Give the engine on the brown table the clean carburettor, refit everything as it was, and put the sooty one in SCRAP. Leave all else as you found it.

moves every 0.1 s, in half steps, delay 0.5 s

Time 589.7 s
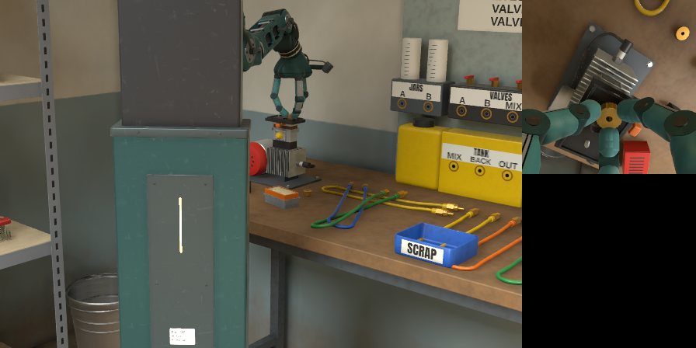C514 R520580735500600500433500426017t500483653i515508653m486508653e483534662

R498498501500616500500
R498498501498610501500
R500498500497572499500
Rm514491492
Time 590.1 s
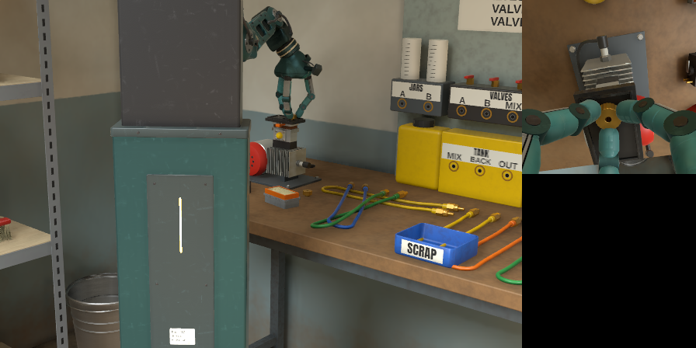C514 R520580735500600500400500494017t500483653i514508652m485508652e482529670

R498502497498504501500t500514493i485490491m509494495
R499506498t500506497i488493494
Rm510494494
Rt500502499i493496496m506497497
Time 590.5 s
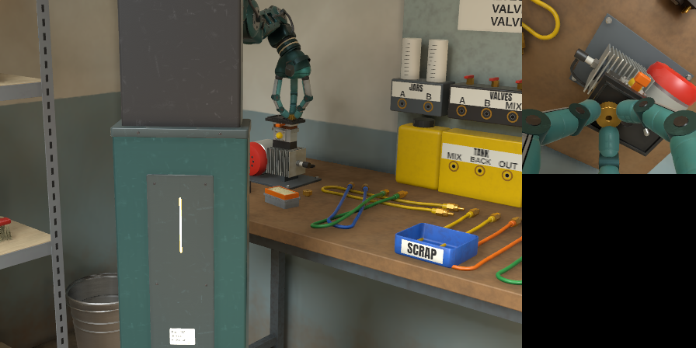C514 R520579735500600501425499566016t500483653i514508653m487507651e486518683

Rt500495501i501501499m498501500
Rt500490502i507504501m492504501
R499502498t500488503i508505502m491505502
R499488498t500487503i508505502m491505502
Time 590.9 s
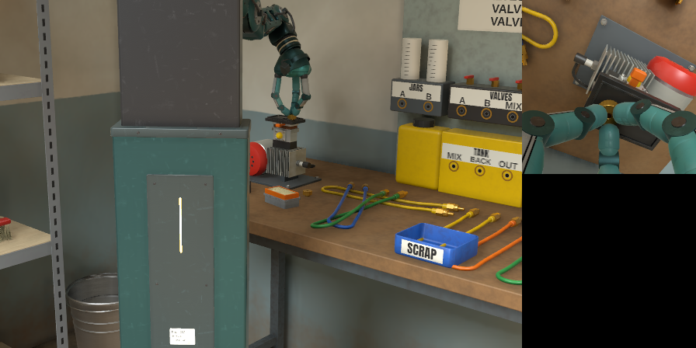C514 R520579735501600500429500570008t500489650i511507651m489506651e487514685

R501474497503500501500t500490502i504502501m496502501
R504468491513500495500t500498500
R505472476524500489500t500502500
R505478460526500485500m501500500
R513494435523504487500
